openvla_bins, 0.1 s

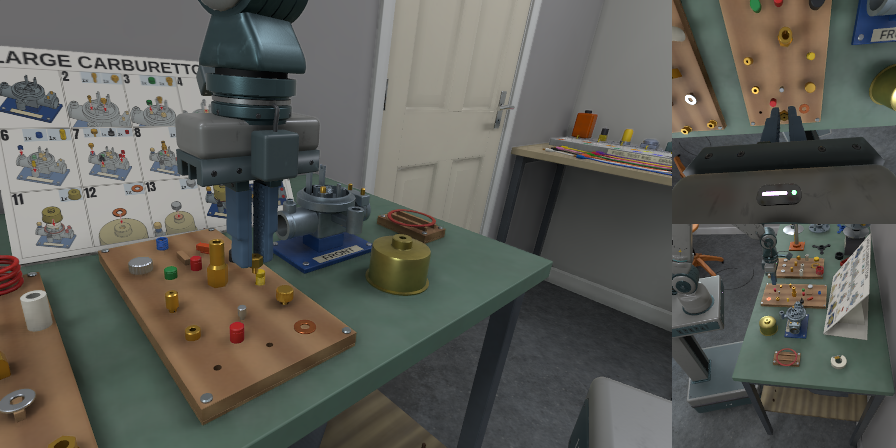R -77 24 364, -7 93 36, 74 -19 64, 11. Camera 243, 7 -93 -36

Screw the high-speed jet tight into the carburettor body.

134 116 140 128 126 128 20
